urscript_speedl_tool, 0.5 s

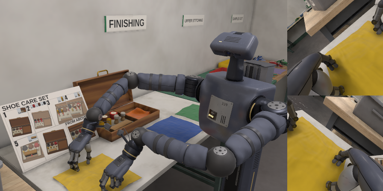R -249 660 957, 5 100 -8, -59 -3 -81, 50, tips 15 15 125, 24 80 125, 6 79 125, -10 40 66, -22 39 59. L -101 661 824, -7 100 4, 75 3 66, 50, tips 15 -14 125, 24 -80 125, 6 -80 125, -10 -40 66, -21 -39 59. Base. Camera 680, 1 33 94, 100 -3 0

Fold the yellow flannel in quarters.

speedl(in_tool([-0.002, 0.000, 0.015, 0.00, 0.00, 0.00]), a=5) # right
rq_move(119) # right
set_thumb([0.000, -0.002, -0.002]) # right
set_index([0.000, 0.000, 0.000]) # right
set_middle([0.000, 0.000, 0.000]) # right
set_ring([0.000, 0.000, 0.000]) # right
set_little([0.000, 0.000, 0.000]) # right
speedl(in_tool([-0.001, 0.001, 0.014, 0.00, 0.00, 0.00]), a=5) # left
rq_move(121) # left
set_thumb([0.000, 0.000, 0.000]) # left
set_index([0.000, 0.000, 0.000]) # left
set_middle([0.000, 0.000, 0.000]) # left
set_ring([0.000, 0.000, 0.000]) # left
set_little([0.000, 0.000, 0.000]) # left
set_base([0.000, 0.000, 0.000])
